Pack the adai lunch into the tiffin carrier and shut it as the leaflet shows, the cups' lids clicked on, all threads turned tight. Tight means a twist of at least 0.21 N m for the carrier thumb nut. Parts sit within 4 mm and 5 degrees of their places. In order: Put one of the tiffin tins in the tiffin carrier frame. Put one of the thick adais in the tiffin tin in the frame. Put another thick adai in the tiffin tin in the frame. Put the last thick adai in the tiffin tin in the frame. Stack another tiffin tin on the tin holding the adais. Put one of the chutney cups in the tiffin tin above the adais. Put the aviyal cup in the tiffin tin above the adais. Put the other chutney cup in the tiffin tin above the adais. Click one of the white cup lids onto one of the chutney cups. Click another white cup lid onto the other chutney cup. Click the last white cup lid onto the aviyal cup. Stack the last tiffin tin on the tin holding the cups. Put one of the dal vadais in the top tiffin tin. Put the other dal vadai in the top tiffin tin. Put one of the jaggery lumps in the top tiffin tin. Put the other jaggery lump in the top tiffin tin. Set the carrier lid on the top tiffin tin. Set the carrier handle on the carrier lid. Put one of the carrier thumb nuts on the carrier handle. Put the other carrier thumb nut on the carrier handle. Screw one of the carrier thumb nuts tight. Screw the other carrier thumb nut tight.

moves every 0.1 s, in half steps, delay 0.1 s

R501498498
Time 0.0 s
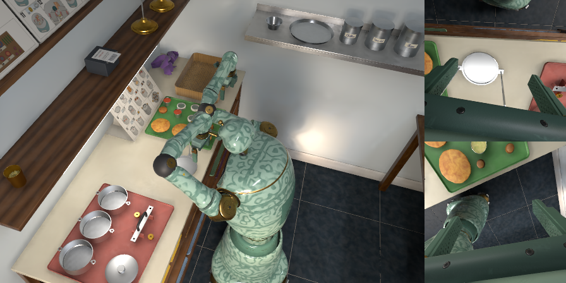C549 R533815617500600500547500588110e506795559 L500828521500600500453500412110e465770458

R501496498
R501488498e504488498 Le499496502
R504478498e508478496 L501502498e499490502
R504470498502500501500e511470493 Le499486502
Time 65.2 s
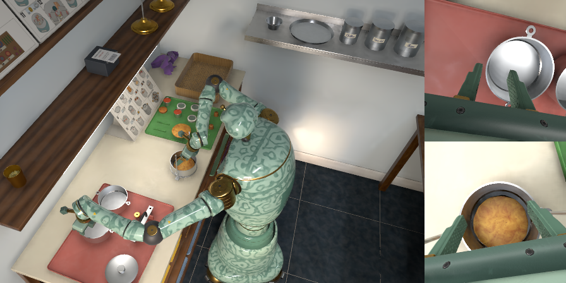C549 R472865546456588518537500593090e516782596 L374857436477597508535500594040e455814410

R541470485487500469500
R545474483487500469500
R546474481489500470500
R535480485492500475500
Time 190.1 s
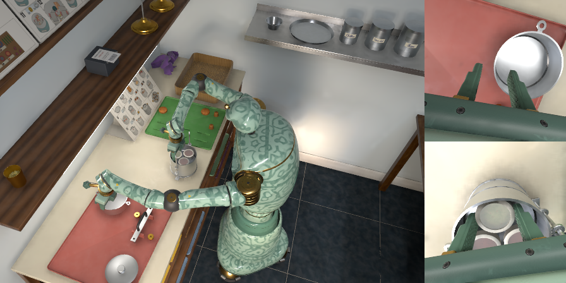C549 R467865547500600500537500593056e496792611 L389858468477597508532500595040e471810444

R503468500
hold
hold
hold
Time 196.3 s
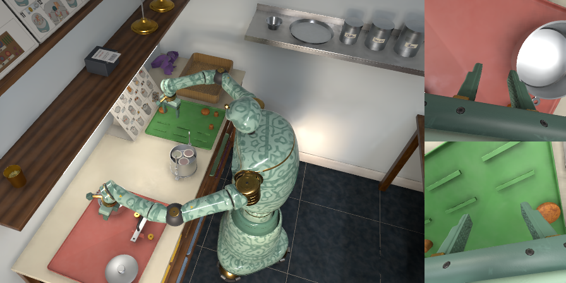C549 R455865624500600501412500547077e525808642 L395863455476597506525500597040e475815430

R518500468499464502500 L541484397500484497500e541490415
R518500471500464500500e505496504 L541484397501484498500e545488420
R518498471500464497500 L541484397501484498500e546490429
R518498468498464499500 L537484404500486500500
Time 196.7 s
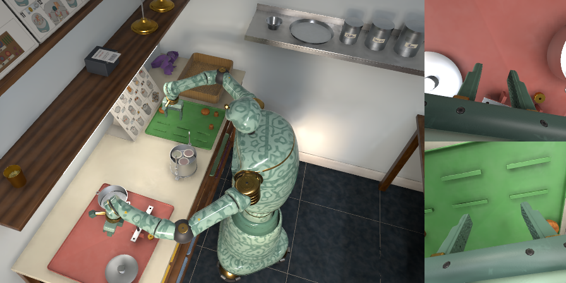C549 R459865618500600501402500522077e527808643 L403860434476597504514500599040e483814412

R517500470500466500500 L531488422500488500500
R511498483500480500500 L518492456
L508496484
R500500500
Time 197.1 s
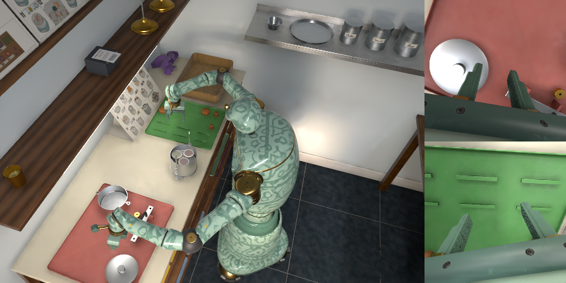C549 R462865612500600500400500503077e527808643 L408858420475597502508500600040e491813402

R500500500500500500500
hold
hold
L499500502
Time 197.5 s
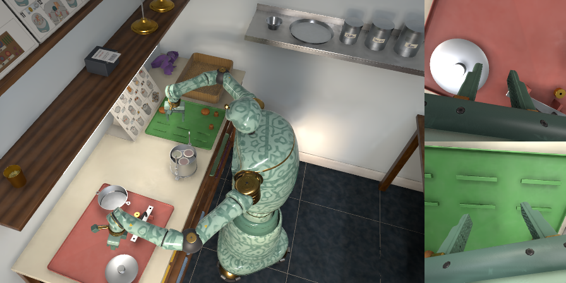C549 R462865612500600500400500503077e527808643 L408858420476597502508500600040e491813401

hold
hold
hold
L501498498 B500500496
B501500484
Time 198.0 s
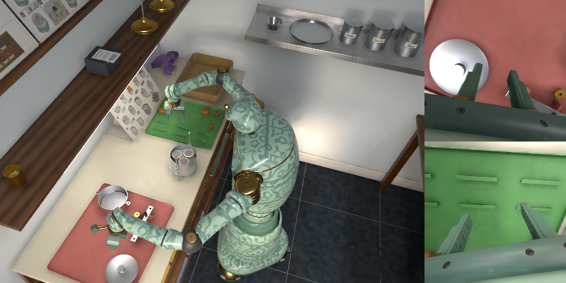C549 R462865612500600500400500503077e527808643 L408858420476597502508500600040e491813402

B501500467
B501499451
B501499440
B502499434
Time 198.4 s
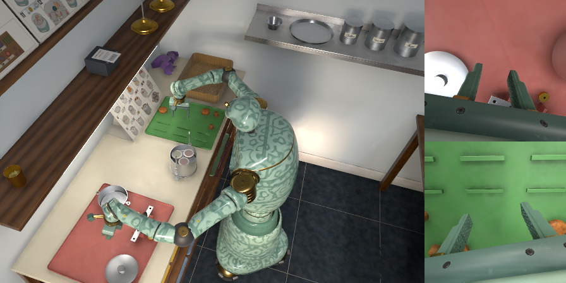C549 R471865623500600500401500512077e538808647 L400858436476597504517500599040e481813410

B502499432
B502499438
B501499447
B501499462
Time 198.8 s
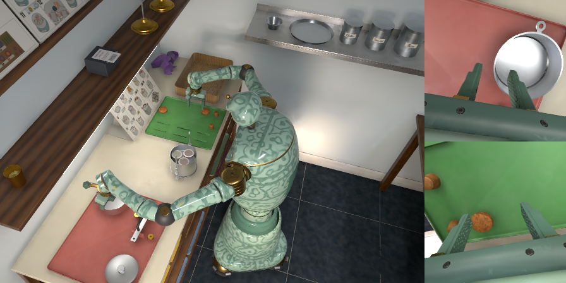C549 R493865642500600500405500531077e564808653 L388858473477597509535500594040e463813432

R501498498 B501500478
hold
hold
hold
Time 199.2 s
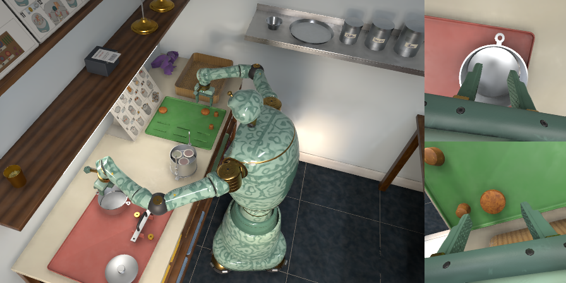C549 R503865649500600500407500538077e575808654 L386858487478597510542500591040e457813441

L502498501
hold
hold
hold
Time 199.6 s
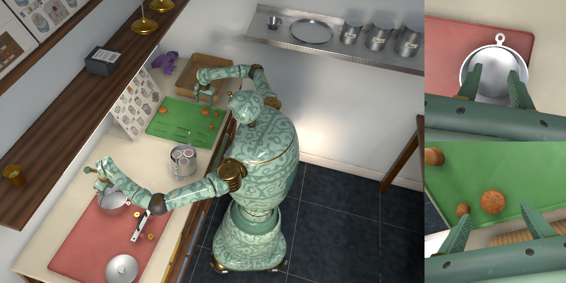C549 R503865649500600500407500538077e575808654 L386858487478597510542500591040e457813441

hold
L502512466500496500500
L503526430500490500500
L504530413500488500500
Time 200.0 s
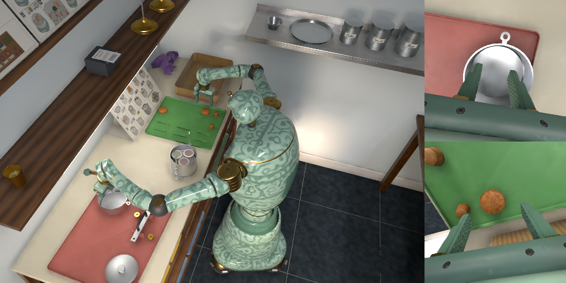C549 R503865649500600500407500537077e575808654 L386860482478597510540500592040e458813439

L505526424500490500500
L504516454
hold
hold
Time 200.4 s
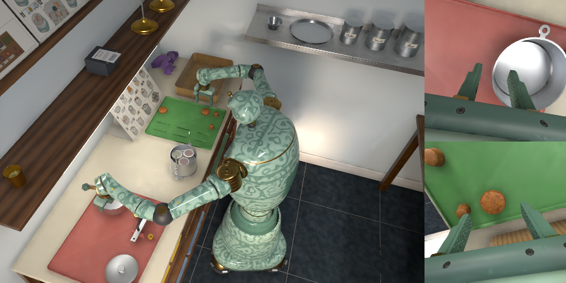C549 R503865648500600500407500537077e575808654 L386864469477597509534500594040e463815430

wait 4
L502500501
hold
hold
hold
L501520498500498500494
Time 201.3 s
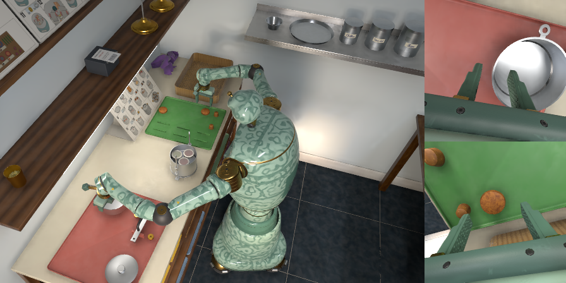C549 R503865648500600500407500537077e574808654 L386865470477597508534500594040e463815431

L501540498
L501548498
L501542498
L503526500
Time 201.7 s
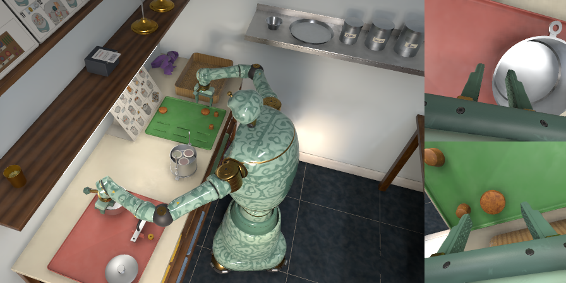C549 R503865648500600500407500537077e574808654 L386873470477597508534500594034e463818431

L501512498
hold
hold
hold
L502498501500500500466
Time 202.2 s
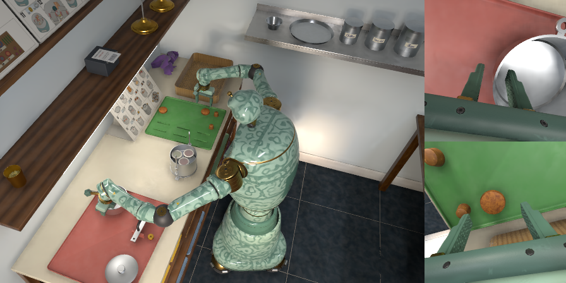C549 R503865648500600500407500537077e575808654 L386875469477597508533500594034e463819431

hold
hold
hold
L502480501500506500500
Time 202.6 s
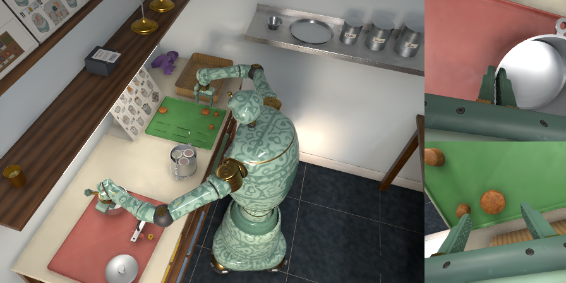C549 R503865648500600500407500537077e574808654 L387875470477597508534500594005e463819431

L505444507498512499500
L512416520500522500500
L524408540500530500500
L535422558501536498500
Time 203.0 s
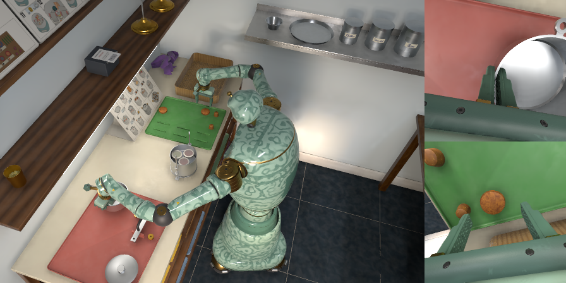C549 R503865648500600500407500537077e574808654 L388866472478597510542500591005e463816431

L546438576501538498500e492476509
L553454587501538498500
L556466593501538498500
L558472594501540498500
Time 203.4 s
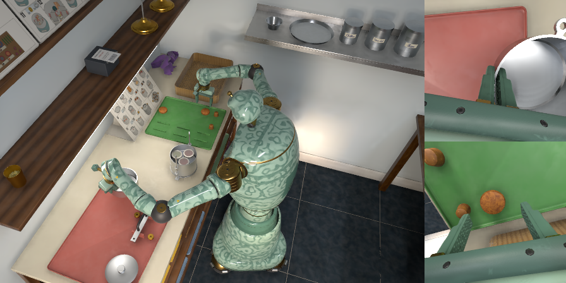C549 R503865648500600500407500537077e575808654 L397852486481597515564501576005e461811432

L556474595501540498500
L556474593501538498500
L557474591501538498500
L559472592503538500500
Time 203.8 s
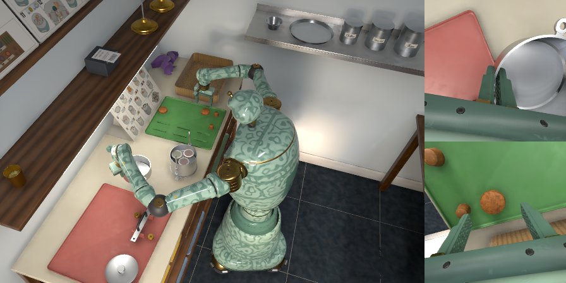C549 R503865648500600500407500537077e574808654 L408847505486597519583501555005e458811439

L559474592501538498500
L557474591501538498500e481486557
L557474591501538498500e483484561
L559474589501538498500e485486565
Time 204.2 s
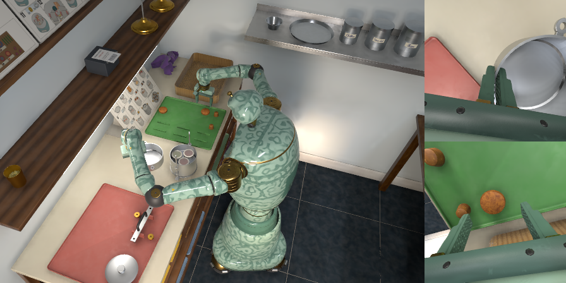C549 R503865648500600500407500537077e574808654 L420842525493597522596500530005e454809450

L559476589501538498500e488488571
L562476585501538498500
L570474578501538498500
L583476563500538500500
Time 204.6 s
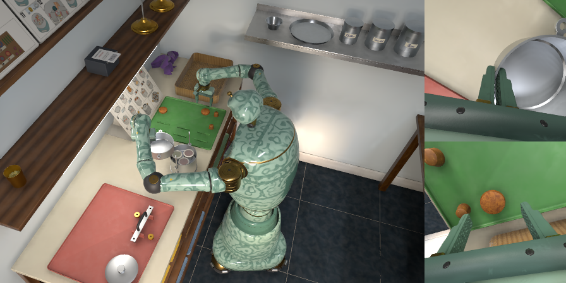C549 R503865648500600500407500537077e574808654 L433837544500597524600500502005e452806464

L595480539501538498500
L598488513501536498500
L593492491501534498500
L570496485501524498500
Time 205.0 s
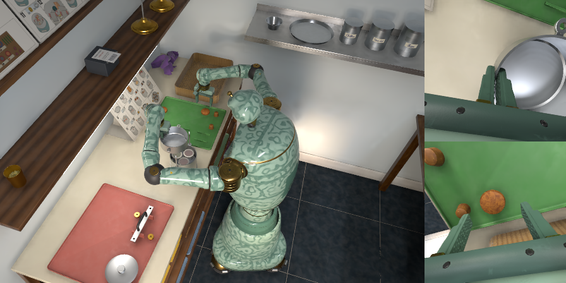C549 R503865648500600500407500537077e574808654 L452834553506597523597500474005e451804472

L533498488500512497500
hold
hold
hold
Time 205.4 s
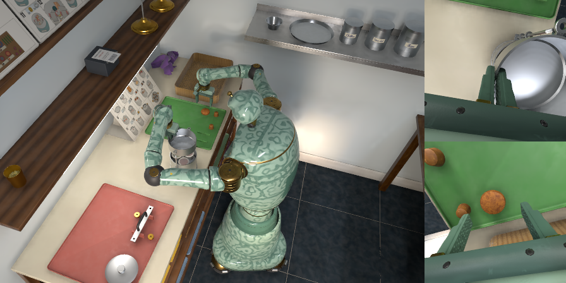C549 R503865648500600500407500537077e574808654 L460833551509597523593500463005e451805471

L503506497
L505512497498498499500
L504514495
L503510497
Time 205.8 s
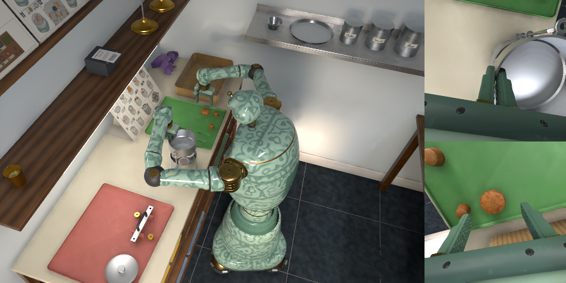C549 R503865648500600500407500537077e575808654 L461835551509597522593499464005e451805470

L503506497
L503504500
L501506498
L501508498
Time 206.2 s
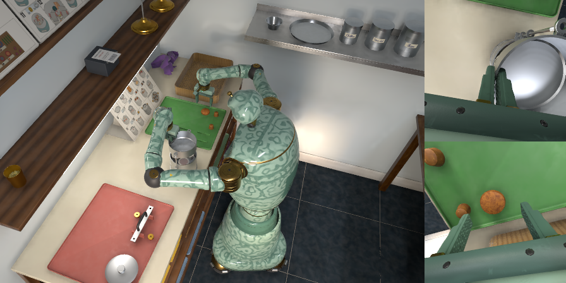C549 R503865648500600500407500537077e575808654 L461837550509597522593499464005e451807470

L501508498
L501506498
hold
L500500500
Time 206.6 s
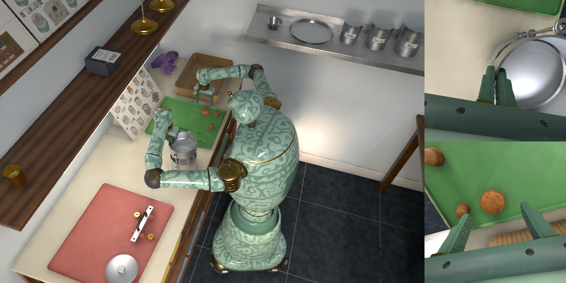C549 R503865648500600500407500537077e575808654 L461839550509597522593499464005e451808470

hold
hold
L503520500
L504540498
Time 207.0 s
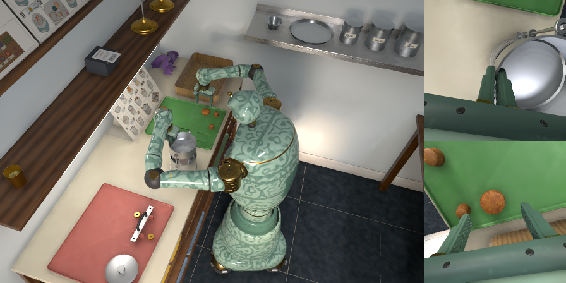C549 R503865648500600500407500537077e575808654 L461839550509597522593499464005e451808470

L503548497
L501538498
L501528498
L501518498
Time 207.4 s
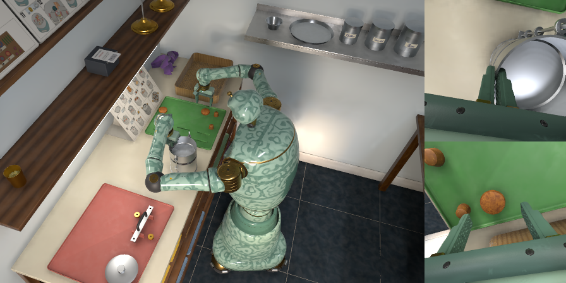C549 R503865648500600500407500537077e575808654 L461849550509597522593499464005e452816469

L501508498
hold
hold
L501500498499500502515
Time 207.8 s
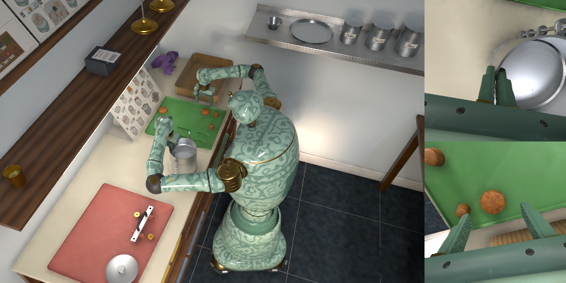C549 R503865648500600500407500537077e575808654 L461850550509597522593499464005e452817468

hold
hold
hold
L500482500500498500500
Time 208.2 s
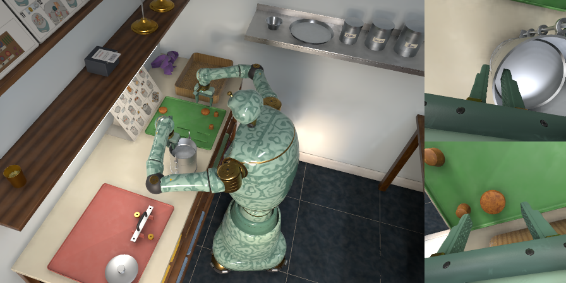C549 R503865648500600500407500537077e575808654 L461851550509597522593500464020e452816469

L500452500500494500500
L500442497500484500534
L498456496499472502500
L498472496497464500500
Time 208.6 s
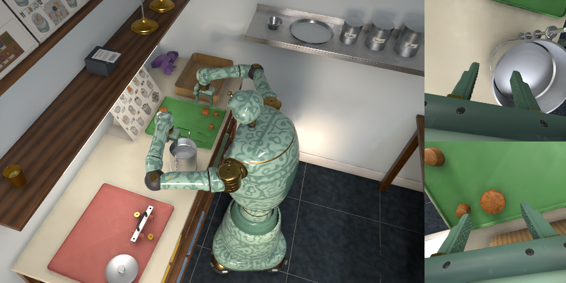C549 R503865648500600500407500537077e574808654 L461842550507597522596500472054e451811469

L498478493498462499500
L498478490497462500500
L496480489499462502500
L497482487499462502500
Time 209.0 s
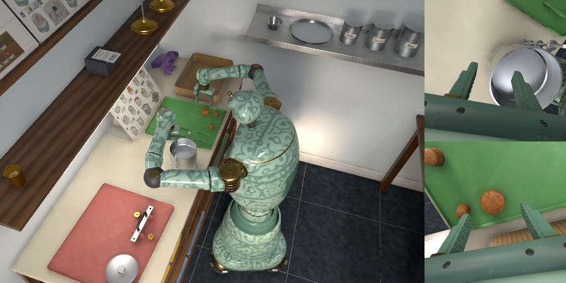C549 R503865648500600500407500537077e574808654 L460838548501598521600499500054e451804468

L496486483497462500500
L495488481497462500500
L495492478498462499500
L496494476498462499500
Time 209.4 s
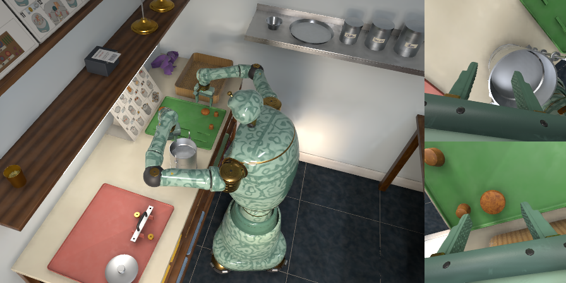C549 R503865648500600500407500537077e574808654 L459835544494598519595500531054e452797464

L496498476497462500500
L497500479497462500500
L497504479498462499500
L496506476498464499500
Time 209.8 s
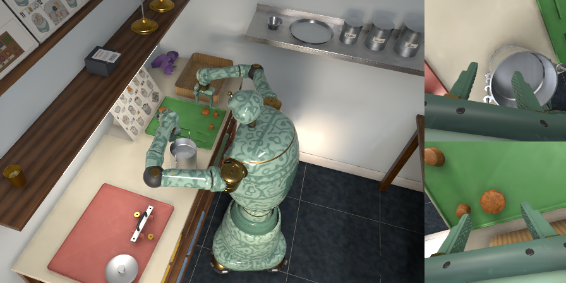C549 R503865648500600500407500537077e575808654 L458835540490598516584500554054e453794462

L496506476498464499500
L497506479498462499500
L497506479498462499500
L498506477498462499500
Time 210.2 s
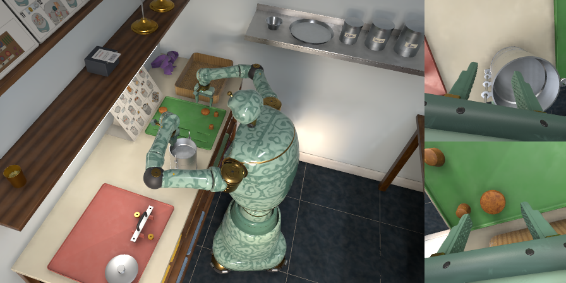C549 R503865648500600500407500537077e575808654 L457837536488599512566499575054e454791458

L498508477498462499500
L497508479498462499500
L498510480498462499500
L499510479498462499500
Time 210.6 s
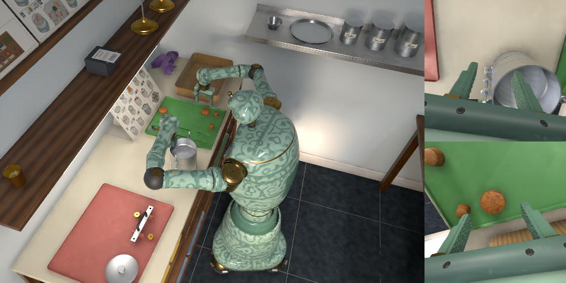C549 R503865648500600500407500537077e575808654 L456839531486599506539499592054e455789456

L498510477498462499500
L497510479498462499500
L498510480500464497500
L498508480500462497500
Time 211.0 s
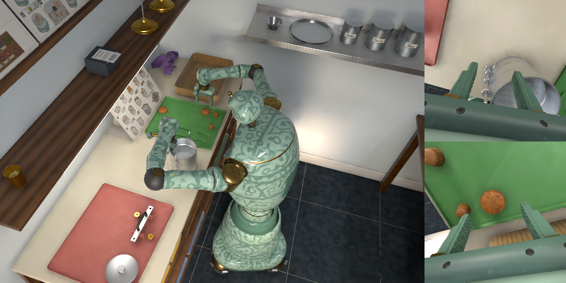C549 R503865648500600500407500537077e575808654 L456841526487599502512500599054e455787453

L499510479500462497500
L499510479498462499500
L498510480500462500500
L498510480501462498500
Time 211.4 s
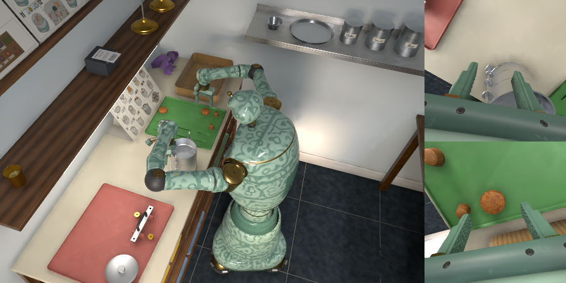C549 R503865648500600500407500537077e575808654 L455843523488599498487500599054e456786452

L499508479501464498500e509488489
L499508479500462497500
L500508482500462497500
L500510482501462498500
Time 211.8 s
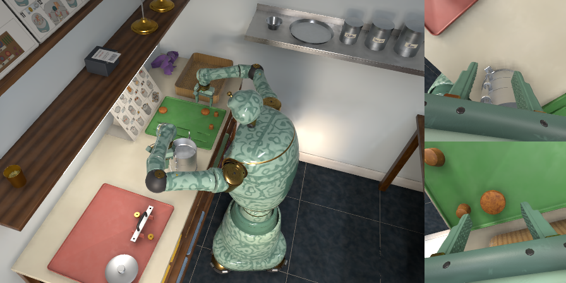C549 R503865648500600500407500537077e575808655 L455846518491599496457500590054e458784449

L498510480501462498500
L498510480501462498500
L498510480501462498500
L499510479500462500500
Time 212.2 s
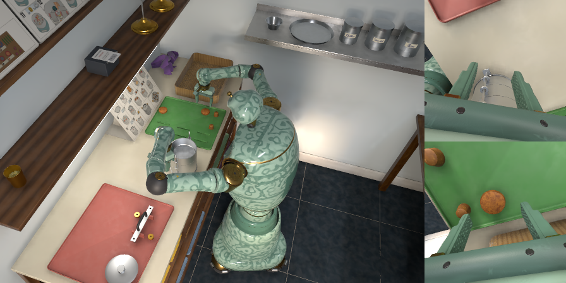C549 R503865648500600500407500537077e575808654 L454848515493600495436500577054e458784446

L499510479500462500500
L500510482501464498500
L500510482501464498500
L500510482501462498500
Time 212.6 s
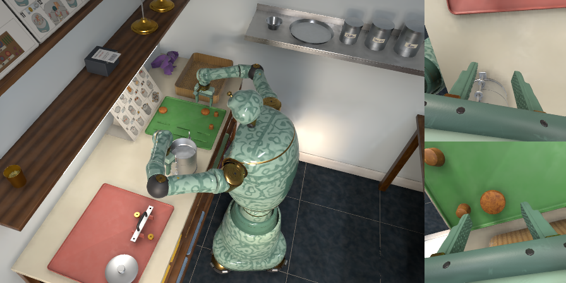C549 R503865648500600500407500537077e575808654 L454850511496600494418500557054e459784443

L500510482503462500500
L498510480503462500500
L497510482503462500500
L498512483501462498500
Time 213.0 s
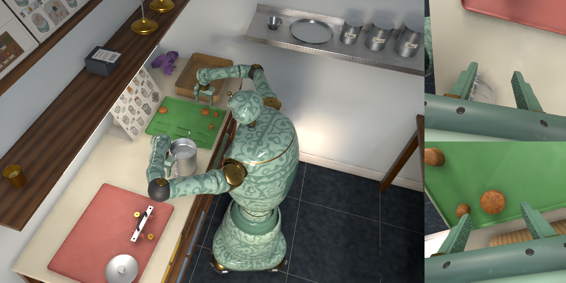C549 R503865648500600500407500537077e575808654 L453853506498600495404500528054e461785438

L498510483500462500500
L500510482502462501500
L500512482503462500500
L500514482503462500500
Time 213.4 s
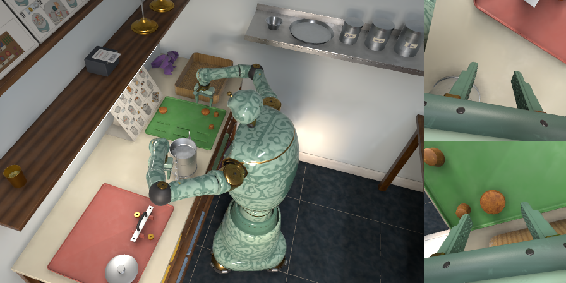C549 R503865648500600500407500537077e575808654 L453856503500600496400500499054e462786435

L498512483502464501500
L499512486502464501500
L500514484502462501500
L499514486502462501500
